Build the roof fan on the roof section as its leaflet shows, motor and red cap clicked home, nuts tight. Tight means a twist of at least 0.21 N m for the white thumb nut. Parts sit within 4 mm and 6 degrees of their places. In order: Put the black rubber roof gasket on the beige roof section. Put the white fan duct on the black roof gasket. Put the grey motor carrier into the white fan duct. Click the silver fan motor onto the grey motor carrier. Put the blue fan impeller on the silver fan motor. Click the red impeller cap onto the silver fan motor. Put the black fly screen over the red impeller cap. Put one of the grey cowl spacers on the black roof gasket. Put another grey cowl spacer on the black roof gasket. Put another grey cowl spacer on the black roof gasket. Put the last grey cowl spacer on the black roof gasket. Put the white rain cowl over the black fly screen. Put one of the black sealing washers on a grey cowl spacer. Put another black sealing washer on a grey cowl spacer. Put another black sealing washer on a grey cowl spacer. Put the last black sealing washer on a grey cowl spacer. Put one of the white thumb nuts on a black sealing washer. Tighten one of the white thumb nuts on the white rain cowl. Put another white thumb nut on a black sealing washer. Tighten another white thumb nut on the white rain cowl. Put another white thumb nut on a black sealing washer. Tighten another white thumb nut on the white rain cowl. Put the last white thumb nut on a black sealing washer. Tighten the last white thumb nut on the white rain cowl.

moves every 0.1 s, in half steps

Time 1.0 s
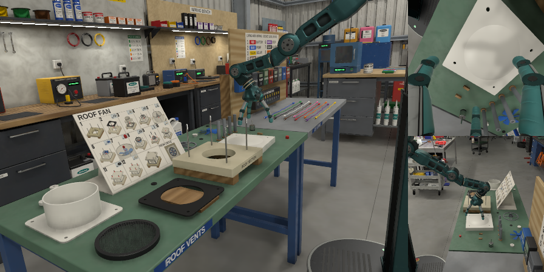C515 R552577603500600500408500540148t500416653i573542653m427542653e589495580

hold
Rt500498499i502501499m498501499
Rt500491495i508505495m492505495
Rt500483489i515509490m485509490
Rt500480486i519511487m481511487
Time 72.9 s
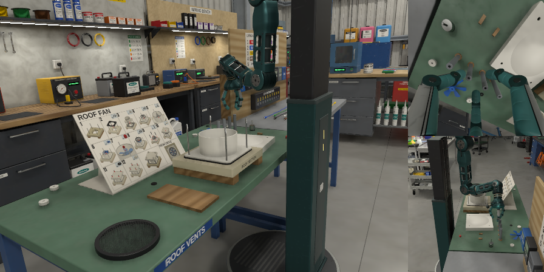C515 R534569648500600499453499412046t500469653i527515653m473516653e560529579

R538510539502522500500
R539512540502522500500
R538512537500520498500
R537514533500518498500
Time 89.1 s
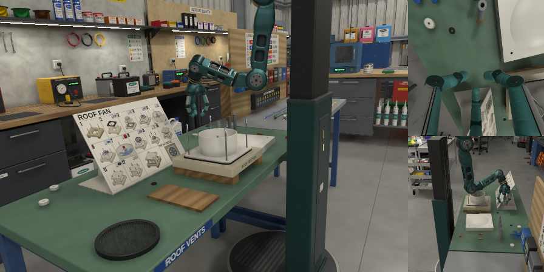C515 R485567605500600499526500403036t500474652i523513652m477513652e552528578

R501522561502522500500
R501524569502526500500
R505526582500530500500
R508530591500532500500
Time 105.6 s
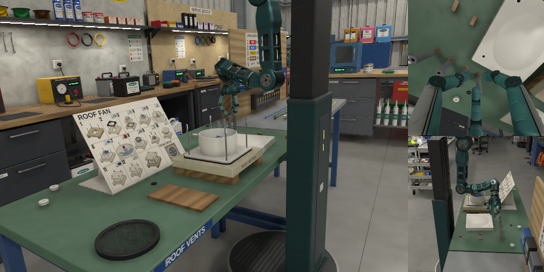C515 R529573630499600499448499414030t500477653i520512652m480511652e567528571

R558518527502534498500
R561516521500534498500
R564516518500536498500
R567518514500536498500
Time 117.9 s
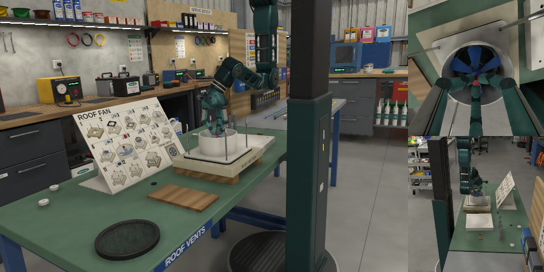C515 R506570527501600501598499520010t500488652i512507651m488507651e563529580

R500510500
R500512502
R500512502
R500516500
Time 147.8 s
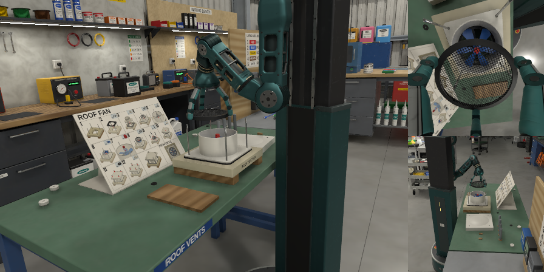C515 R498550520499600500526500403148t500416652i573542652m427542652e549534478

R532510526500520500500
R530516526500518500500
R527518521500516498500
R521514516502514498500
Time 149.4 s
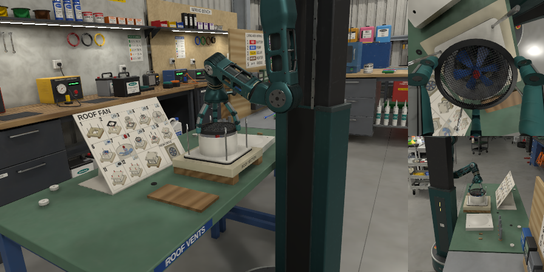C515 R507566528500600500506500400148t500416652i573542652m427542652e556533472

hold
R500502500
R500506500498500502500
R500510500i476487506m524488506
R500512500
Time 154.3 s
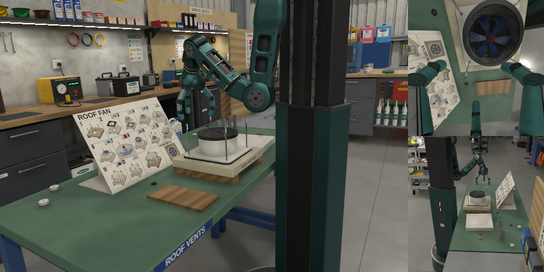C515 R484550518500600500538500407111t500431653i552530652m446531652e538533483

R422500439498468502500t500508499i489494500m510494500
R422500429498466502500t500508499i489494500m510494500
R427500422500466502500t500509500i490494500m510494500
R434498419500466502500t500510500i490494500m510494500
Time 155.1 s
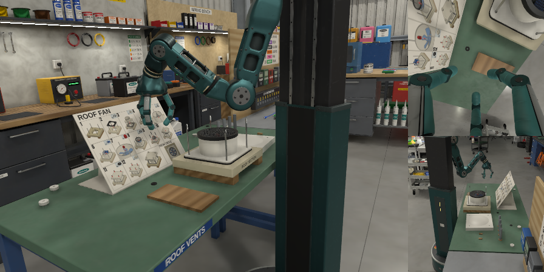C515 R454550483500600500578500437059t500453652i528516652m469518653e522530477

R467500404498472500500t500512500i496498500m506497500
R473498412498474502500t500512500i497498500m505497500
R484498432498480502500t500512500m503498500
R492500456498488500500t500502499i495497498m505497498
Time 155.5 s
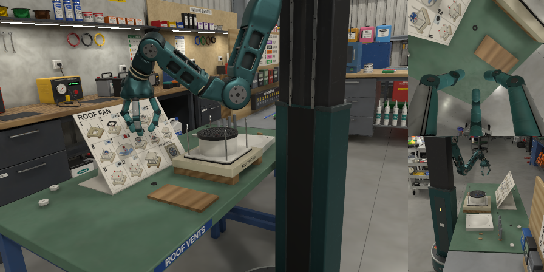C515 R449550466500600500588500452042t500467652i523513652m476514653e518528471

R496500479t500512495i482490491m519489491
Rt500504500i501500500m501500500
Rt500507499i494497498m506496498
Rt500514495i488493493m513493493
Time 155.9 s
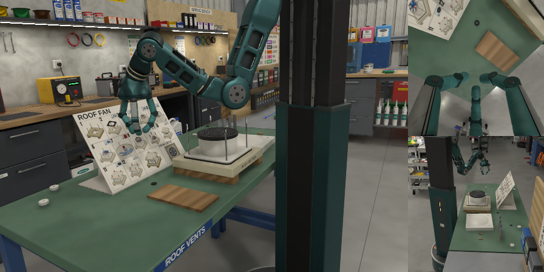C515 R448550462500600499589499455024t500476651i516509650m484509650e517528470

R500500500t500497501i505503502m495503502
R500494500t500495503i510506504m490506504
R500488500e502490500
R500490500e504486501
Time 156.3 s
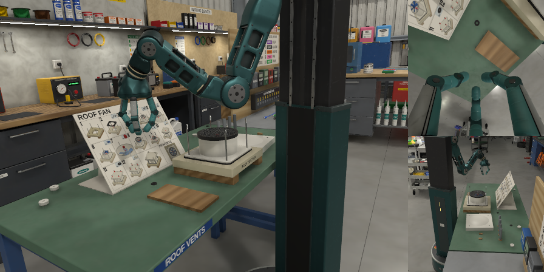C515 R448549462500600499589499455027t500476652i518510651m482510651e517527470

hold
hold
hold
hold
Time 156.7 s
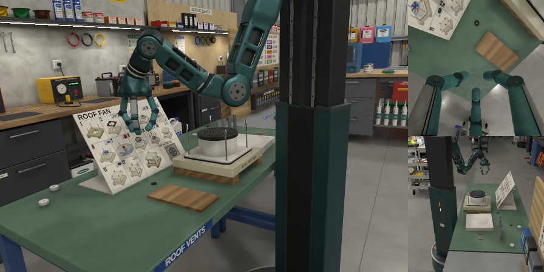C515 R448548462500600499589499455034t500474653i522513652m478513652e517526470

B498500500
B492500500
B482500500
B472500500
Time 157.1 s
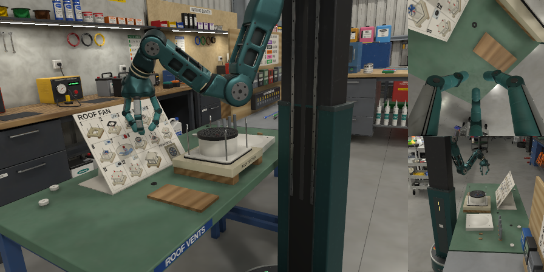C515 R451549464501600500589499455034t500474653i522513652m478513652e520526472

R507496505500498502500 B463500500
B455500500
B448500500
R502498500 B442500501
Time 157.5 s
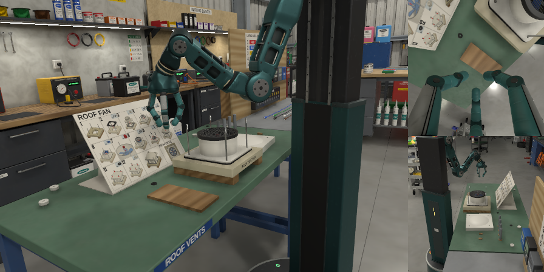C515 R469548477500600499590500456034t500474653i522513652m478513652e536526483

B437500501
B435500500
B433500500
B433500500
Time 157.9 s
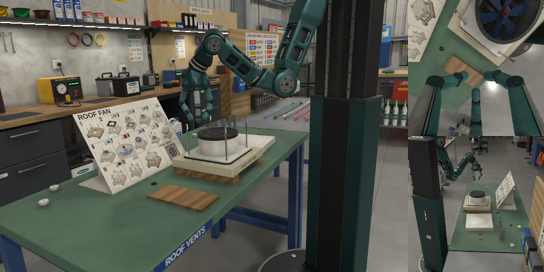C515 R490548491500600499590500456034t500474653i522513652m478513652e559526500

B434500500
B438500500
B441500500
B447500500
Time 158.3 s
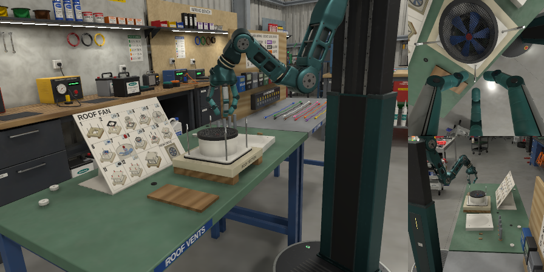C515 R513548507500600499590500456034t500474653i522513652m478513652e582526516

B455500500
B463500500
B471500500
B481500500
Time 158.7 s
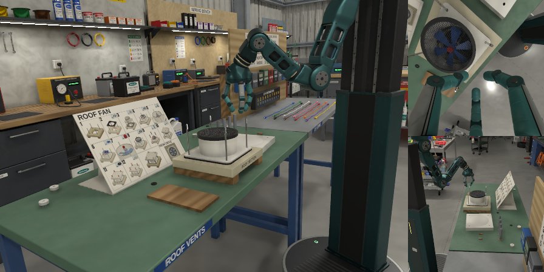C515 R527548517500600499590500456034t500474653i522513652m478513652e596526525

B491500500
B498500497
B501500491
B502500482
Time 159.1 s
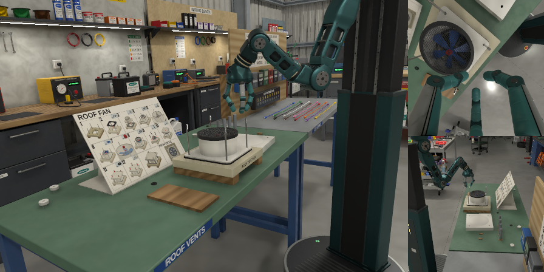C515 R528548519500600499589500455034t500474653i522513652m478513652e598526527

B502500474
R501498504 B503500466
R501498504500502500500 B503500458
B503500451
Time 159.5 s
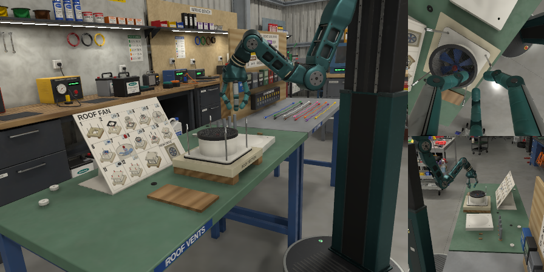C515 R525548533500600499583500444034t500474653i522513652m478513652e595526531

B504500446
B505500440
R500500502 B505500434
B504500429
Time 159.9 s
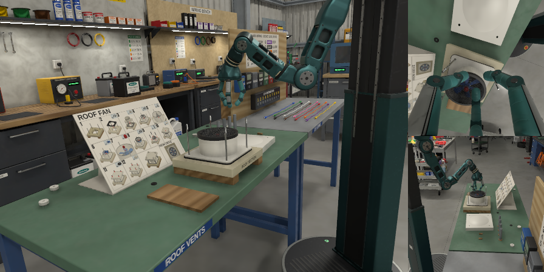C515 R522548555500600500571500429034t500474653i522513652m478513652e591526540

B505500426
B506500423
B506499420
B505499418
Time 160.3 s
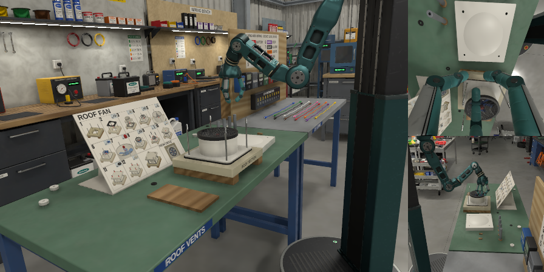C515 R525548583500600500552500415034t500474653i522513652m478513652e589526551

B505499418
B506499418
B506499419
B506499421
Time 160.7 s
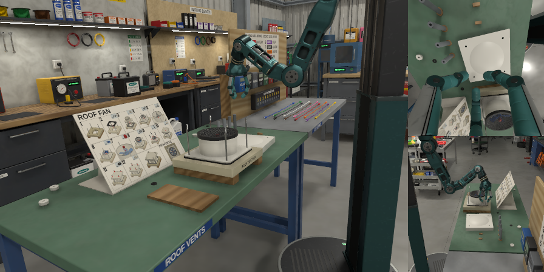C515 R536548610500600500529500404034t500474653i522513652m478513652e589526564

B505499425
B505500428
B505500432
B505500437
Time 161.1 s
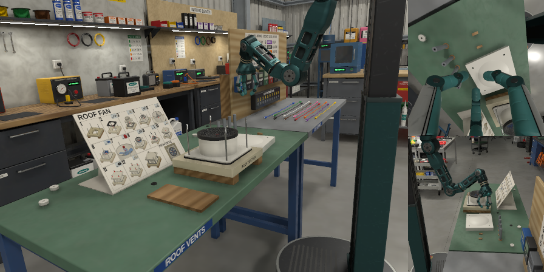C515 R548548628500600500510500401034t500474653i522513652m478513652e592526574

B504500443
B503500449
B503500456
R500500498 B502500463
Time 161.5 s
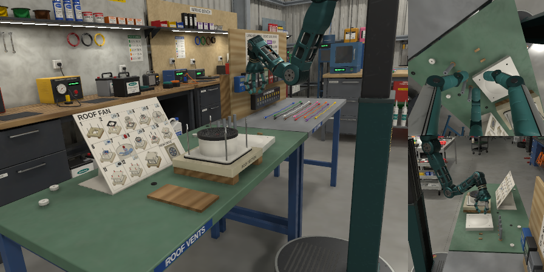C515 R561548642499600500494500400034t500474653i522513652m478513652e596526582

B502500471
R498500498 B502500479
B501500487
hold
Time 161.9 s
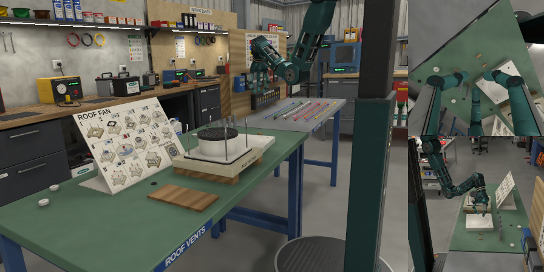C515 R567548647499600500487500401034t500474653i522513652m478513652e598526584

hold
hold
R483506493500494500500 B500500500
R460516487500488500500
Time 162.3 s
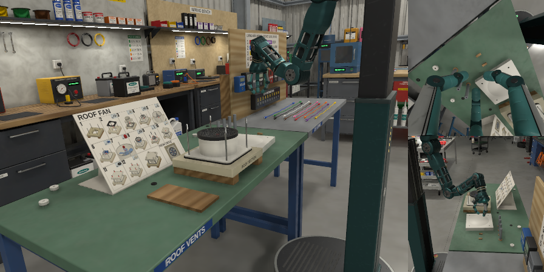C515 R564549646499600500490500400034t500474653i522513652m478513652e598526584

R439526479500482500500
R422532471500478500500
R413536466500476500500
R409536465500474500500
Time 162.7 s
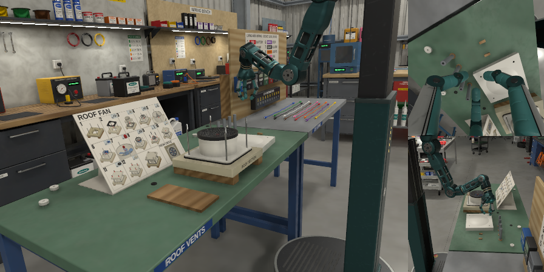C515 R547556640500600500507500400034t500474653i522513652m478513652e593525581

R407538465500474502500
R407538465500476502500
R408538467502478502500
R408536467502478502500
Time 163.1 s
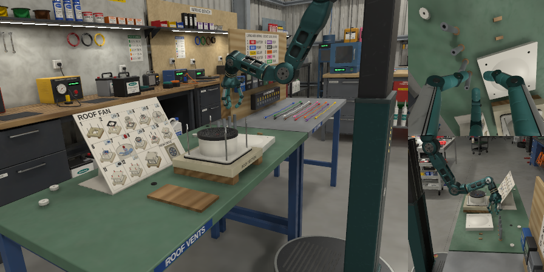C515 R527565632500600500525500403034t500474653i522513652m478513652e586523580

R414534468500480502500
R422532471500484502500
R447530480500488502500
R472524489
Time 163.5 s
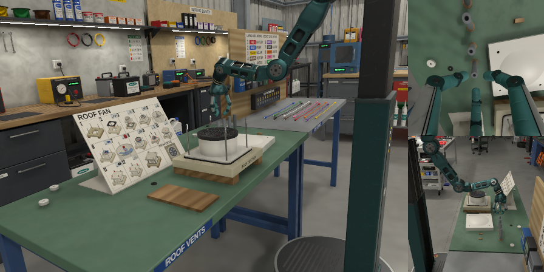C515 R512572626500600500536499407034t500474653i522513652m478513652e577519580

R489514496500498502500
hold
hold
R502500500502500500500
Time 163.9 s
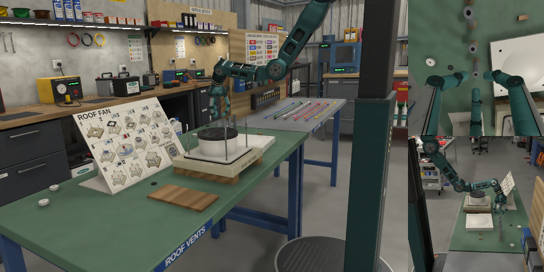C515 R511573626500600499536500407034t500474653i522513652m478513652e576519580

hold
R498508500
R498522502
R500534502500500498500
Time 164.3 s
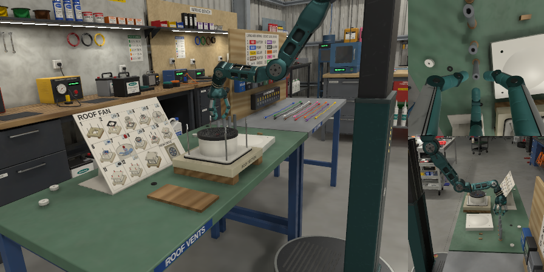C515 R511576626500600500536500407034t500474653i522513652m478513652e576519579

R500538502
R498536500
R500532500
R500522500
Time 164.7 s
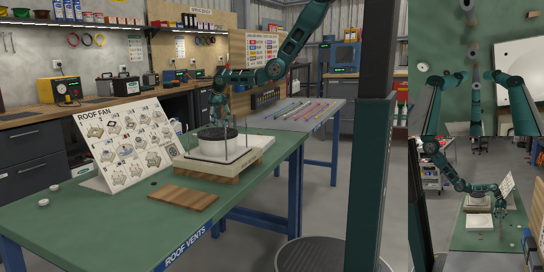C515 R511584627501600500536500407034t500474653i522513652m478513652e575518580

R500510500
hold
hold
Rt500506500i496498501m504498501
Rt500512500i491495501m509495501
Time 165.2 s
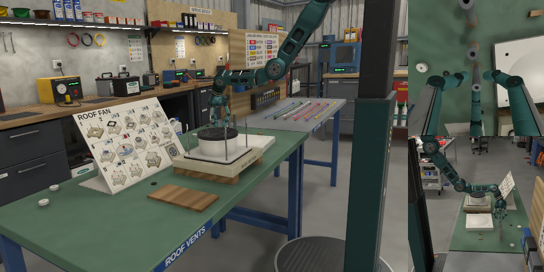C515 R511585627501600501536500407030t500477653i521512653m479512653e575518580

Ri490494500m510494500
Rt500505498i494496497m507496497
Rt500502500i498499499m503498499
Rt500504499i495497498m505497498
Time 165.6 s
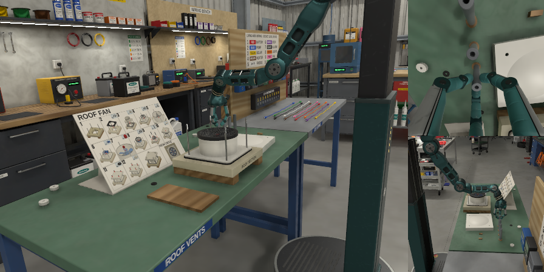C515 R511585627501600501536500407015t500485652i514508652m486508652e575518580

Rt500510496i488493494m512493494
Rt500515492i480488488m519489488
Rt500515492i480488488m520489488
Rt500513493i481489489m518490489
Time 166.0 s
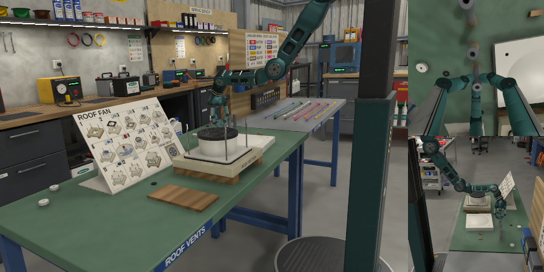C515 R511585627501600501536500407011t500487652i513508652m488507652e575518580

Ri482489489m517490490
hold
Rt500512494i482490490m516491491
R500488500
R500468500
R500450488500498500500
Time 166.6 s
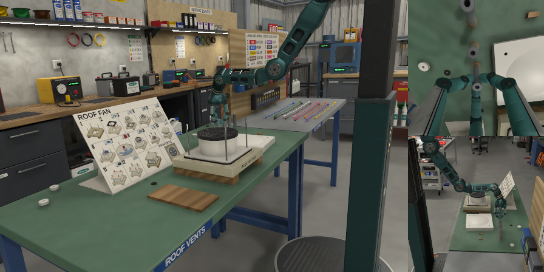C515 R511581627500600501536500407011t500487652i513508652m488507652e576519580

R501438470500492500500t500511494i484490490m515492491
R502438445500484500500i484490491
R505448420500478500500t500511495m515492492
R505456405500474500500m515492492
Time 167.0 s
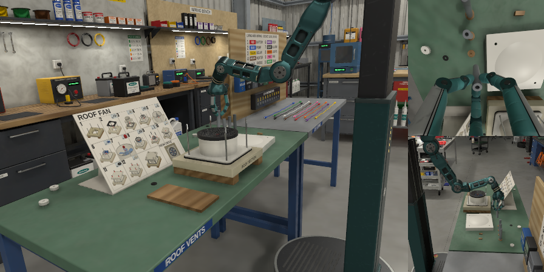C515 R511569615500600501546501411011t500487652i513508652m488507652e580522574

R508460402498472498500
R512460401498472498500
R514460403498472500500t500510495i486491492m513493493
R518460404498470500500t500509495i487492492m512494493
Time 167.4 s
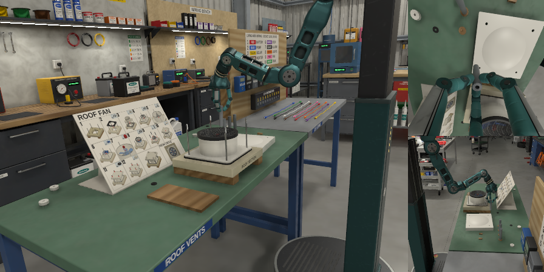C515 R514559594499600501564501423011t500487652i513508652m488507652e586526566

R522458404498468498500t500508496i487492493m512494494
R522458404498468498500i488492493m511495494
R524458405498468498500m512495494
R528458405498466500500
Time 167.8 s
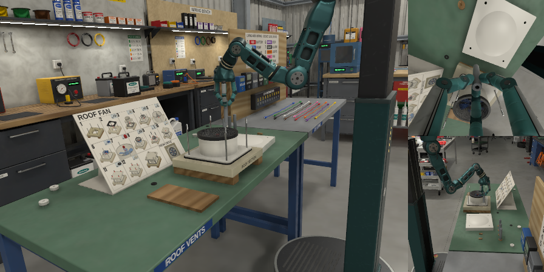C515 R519550573500600501580501441012t500487652i513508652m488507652e589527560

R531458406498466500500
R533458408498466498500
R533456410498464498500
R532458416498466500500i487492493m512495494
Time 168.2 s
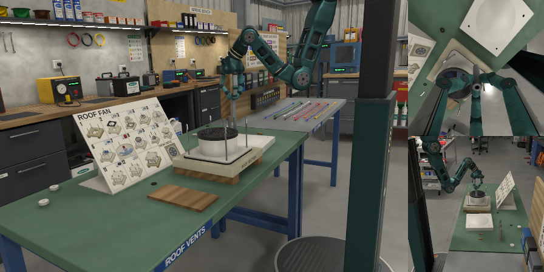C515 R526540553499600501593501464012t500487652i513508652m488507652e591528554

R532462427500470500500i487492493m512495494
R528468438500472498500m512495494
R524476447498476498500m512495494
R522484457498480498500i488492493m512495494
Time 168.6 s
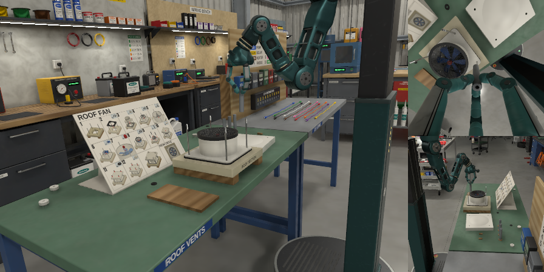C515 R532534538499600501599501484012t500487652i513508652m488507652e590527549

R519494463498482500500i488492493m512495494
R514508470498486500500i488492493m512495494
R509522483i488492493m512495494
R505522493i487492493m512495494
